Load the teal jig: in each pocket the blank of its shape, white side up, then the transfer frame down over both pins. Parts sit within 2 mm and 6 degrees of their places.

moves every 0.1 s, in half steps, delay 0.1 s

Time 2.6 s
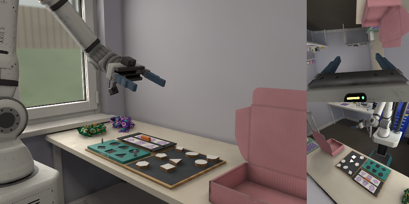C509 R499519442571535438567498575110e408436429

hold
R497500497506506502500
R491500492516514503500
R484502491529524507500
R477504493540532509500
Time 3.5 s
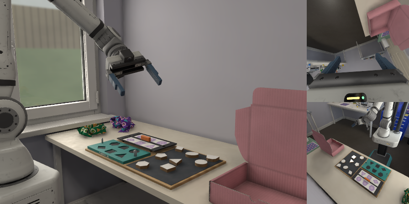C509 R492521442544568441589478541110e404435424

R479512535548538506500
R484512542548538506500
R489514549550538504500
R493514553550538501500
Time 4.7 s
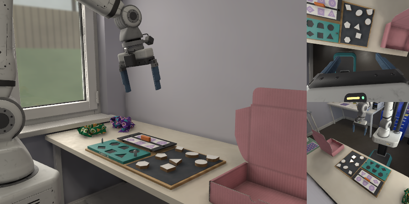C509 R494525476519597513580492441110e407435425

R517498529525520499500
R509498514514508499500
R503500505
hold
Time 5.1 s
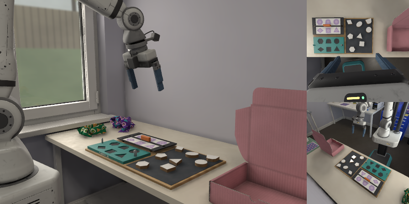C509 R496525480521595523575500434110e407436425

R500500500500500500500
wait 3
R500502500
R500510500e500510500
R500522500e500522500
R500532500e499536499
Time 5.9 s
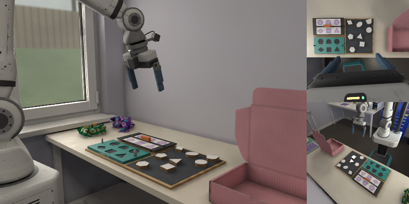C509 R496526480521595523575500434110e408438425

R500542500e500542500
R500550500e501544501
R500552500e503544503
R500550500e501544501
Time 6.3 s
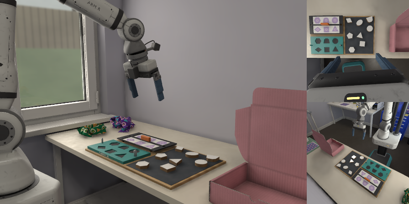C509 R496537480521595523575500434110e408446425

R499546499e500544500
R499544499e500544500
R500544500e500544500
R500542500e500544500
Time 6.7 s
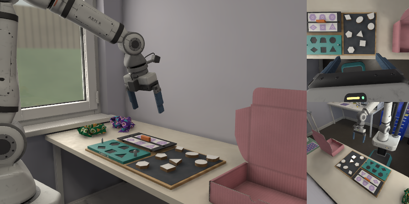C509 R496545480521595523575500434110e408455425

R500542500e500544500
R500540500e499544499
R500542500e500544500
R500544500e500544500
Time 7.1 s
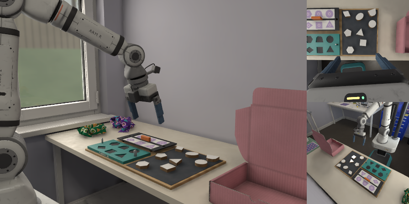C509 R496554480521595523575500434110e408465425

R500544500e500544500
R500544500e500544500
R500542500e500544500
R500542500e500544500
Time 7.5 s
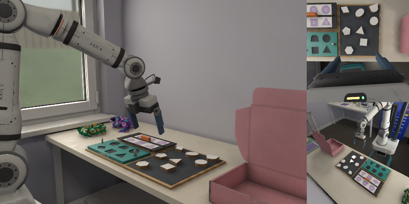C509 R496563480521595523575500434110e408474425

R500542500e500544500
R500542500e500544500
R500544500e500544500
R500540500e499544499
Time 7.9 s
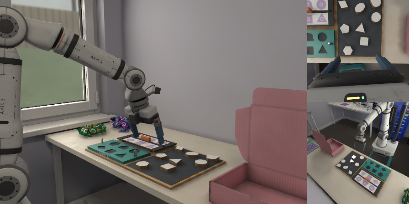C509 R496572480521595523575500434110e408483425

R500534500e496544499
R500522500e496534499
R500510500
hold
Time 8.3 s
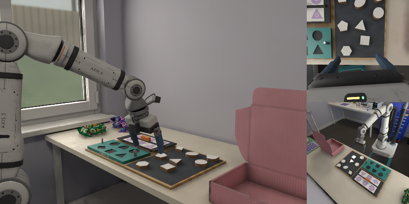C509 R496578480521595523575500434110e407489425

hold
hold
hold
R513504503501502499460
R529506510503506497460
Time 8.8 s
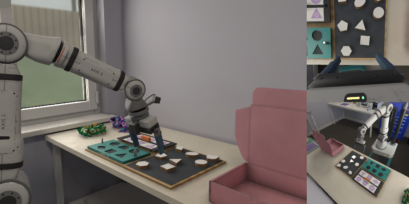C509 R497579480521595524575500433110e408489425

R556512518504512496460
R578514527507516493460
R594518533508518491462
R598518534509520490500
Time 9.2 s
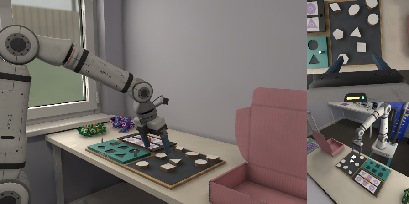C509 R512581485527593525567500426078e419491431

R600518532509520490500
R601518534508520488500
R601518534508522488500
R600518532508520488500
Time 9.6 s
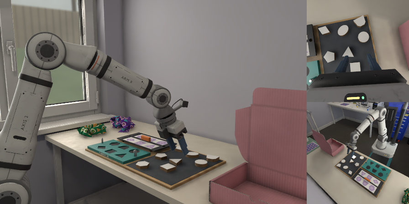C509 R532585492538589525556500417058e434496438

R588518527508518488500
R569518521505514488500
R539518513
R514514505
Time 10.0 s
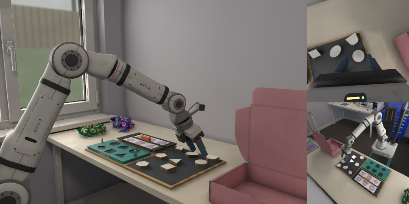C509 R546589496545586524548499412058e444501443

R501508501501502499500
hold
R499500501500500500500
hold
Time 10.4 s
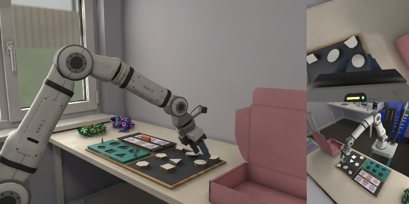C509 R547591497546585524547500412058e444502444

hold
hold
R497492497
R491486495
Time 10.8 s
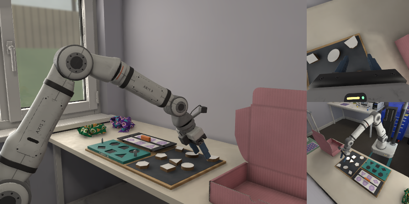C509 R547590497546585524547499412058e444501443

R482490490
R475502489
R481512491
R491510495
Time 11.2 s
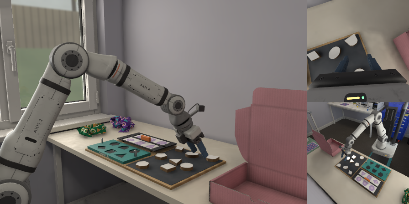C509 R543589495546585524547499412058e441500442

R499506499
R500502500
hold
hold
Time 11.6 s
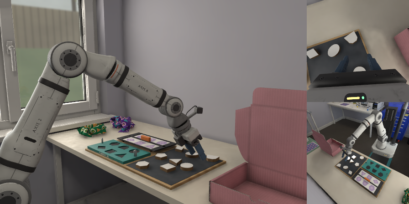C509 R542591495546585524547499412058e441500442

hold
R490492494
R477484487499500501497
R453486474499498501500
R440498468499496501500
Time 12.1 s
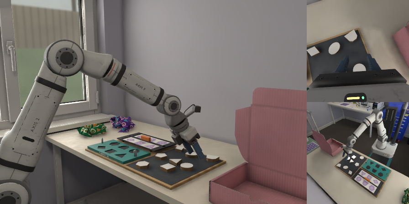C509 R538589492545586524547499412055e436497440

R454510473
R481516488
R499516499
hold
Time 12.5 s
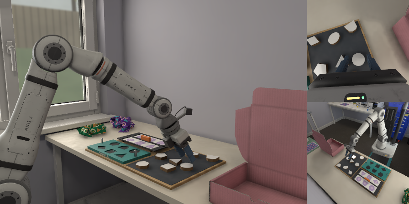C509 R532591489545586524548499413055e432495437

hold
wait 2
R499512499
R500526497
R500530497
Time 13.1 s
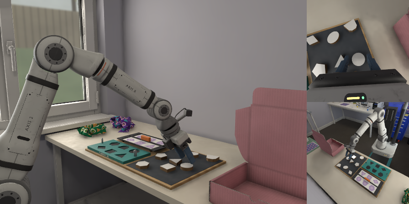C509 R532594488545586524548499413055e434496438

R499526499
R499514499
R500506500
hold
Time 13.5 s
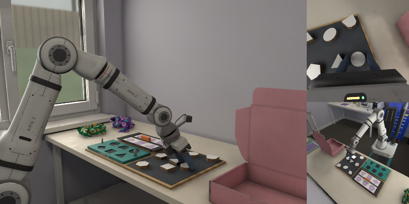C509 R532597488545586524548499413055e435497439

R500500500501500501485
hold
hold
hold
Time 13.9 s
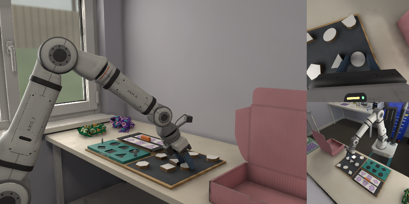C509 R532597488544586525548500413046e435497438

hold
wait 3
R500484500
R499466501
R489444509500496500500
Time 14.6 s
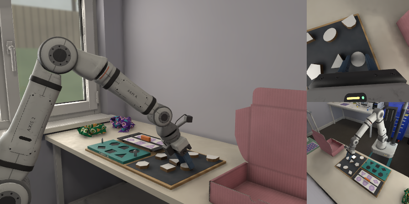C509 R532594488544586525548500413046e434496438

R474434523500494500500
R449452543500488500500
R427480561500482500500
R418498571500480500500
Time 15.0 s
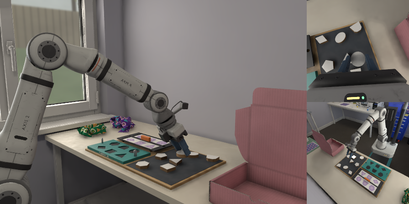C509 R524585494543586527554500416046e426493436

R415500572500480500500
R414500573500480500500
R415502572500480500500
R415502572501480501500
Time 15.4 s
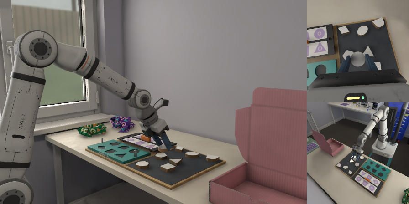C509 R505585511539586533566499425046e419492437

R415500572501480501500
R415498572501480501500
R418502569500480500500
R432516555500482500500
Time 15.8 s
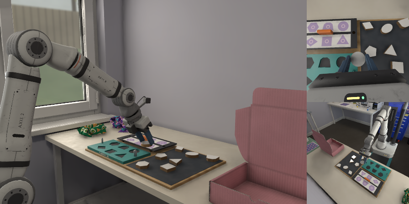C509 R489585524534586538575499434046e415492439

R451530540501488501500
R476532521500494503500
R491522508
R500510500
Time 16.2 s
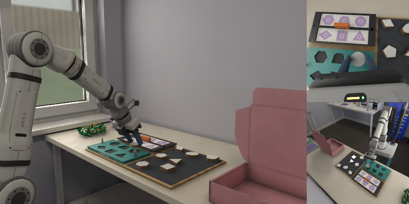C509 R481590531531586540580500440046e416492442

hold
hold
hold
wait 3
R496508499
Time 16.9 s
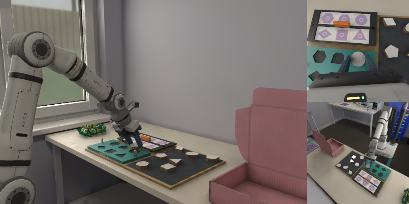C509 R481591531531586540580500440046e416492443

R494516498
R494518498
R497514500
R499512501
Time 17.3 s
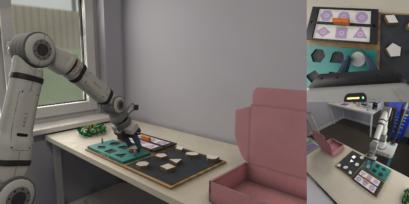C509 R480594531531586540580500440046e416493444

R500510500
R500506500
hold
hold
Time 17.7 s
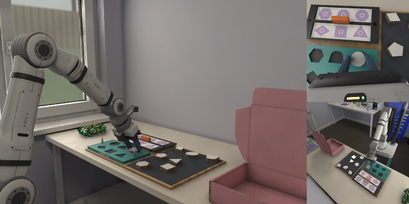C509 R480596531531586540580500440046e417493444

hold
R500500500500500500510
R500500500500500500509
hold
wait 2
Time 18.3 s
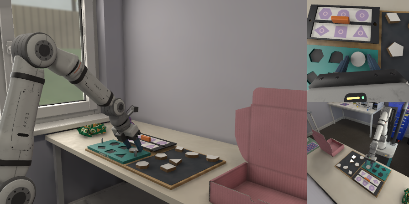C509 R480596531531586540580500440055e417493444

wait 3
R500482500
R501464496
R508450473501494499500
R517452445500486500503
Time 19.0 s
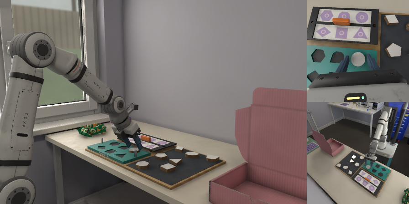C509 R480591530531586540580500440055e415492440

R523468416499476501500
R527488401499472501500
R532500392499470501500
R531502393497470500500
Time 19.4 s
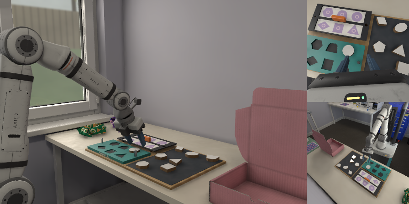C509 R485586513523586545589500454055e411490430

R526512408497472500500
R520522427497478500500
R512528457500488500500
R503524484
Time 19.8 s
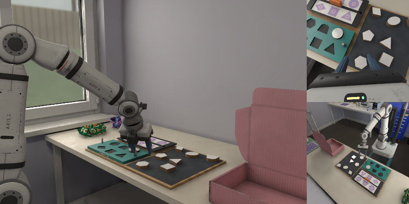C509 R490588495515587547595500470058e412490428

R499514499
R500504500497500500500
R500500500
hold
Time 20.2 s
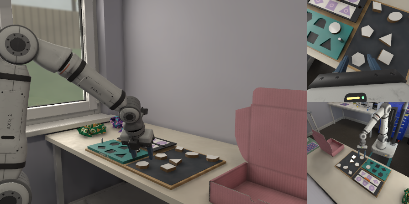C509 R490591494515587547596500471058e413490428

hold
hold
R500514500500498500500
R500526500
R500532500
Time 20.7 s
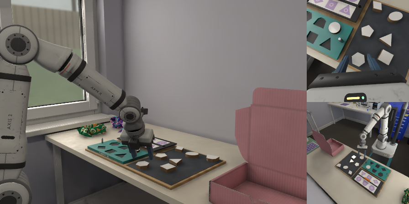C509 R490593494514587547596500471058e415490429

R499524499
R499514499
R500506500
hold
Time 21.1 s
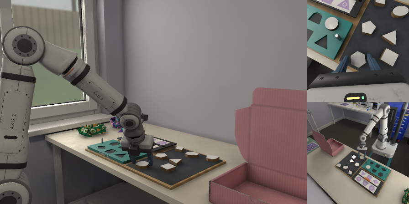C509 R490597494514587547596500471058e416491430

R500500500500500500482
hold
hold
hold
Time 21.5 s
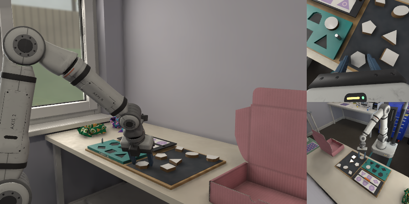C509 R490597494514587547596500471049e416491430

hold
hold
R500500500500500500494
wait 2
R500482500
R499464504
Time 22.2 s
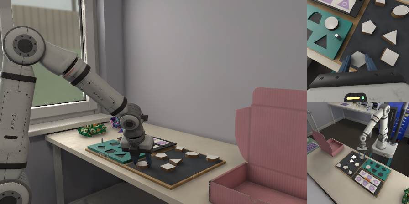C509 R490597494514587547596500471044e416490430

R490444520
R478440540
R461458567
R450484589
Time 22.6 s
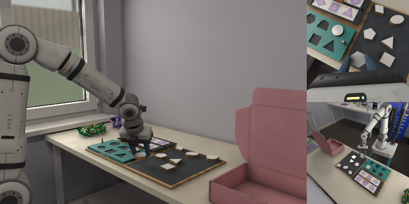C509 R486586502514587547596500471044e410490428

R447498602
R445498601
R445500601503500500500
R444502602
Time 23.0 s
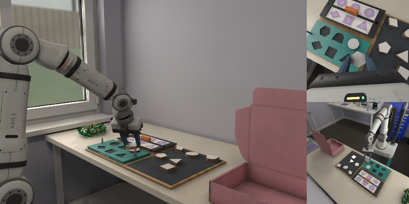C509 R474585523514587547596500471044e411490434

R444500602
R444500602500502500500
R444500602
R446502599
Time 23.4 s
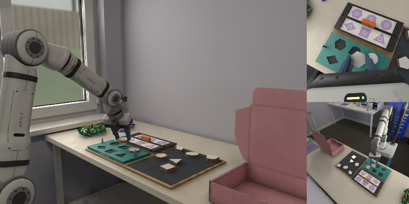C509 R464586541515587547595499470044e413492444

R454514585
R464528564
R479530535
R494522510
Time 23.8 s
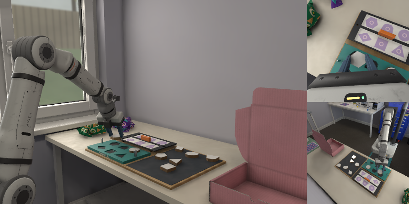C509 R455590558515587547595500470044e414495454

R501512499
hold
R500500500
hold
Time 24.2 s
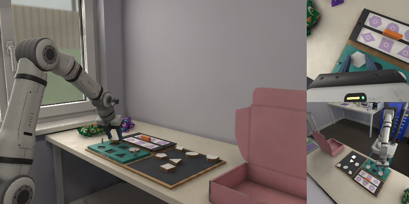C509 R455592558515587547595500470044e415496455

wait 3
R499506499
R496512499
R496516499
R499514499
R499512499
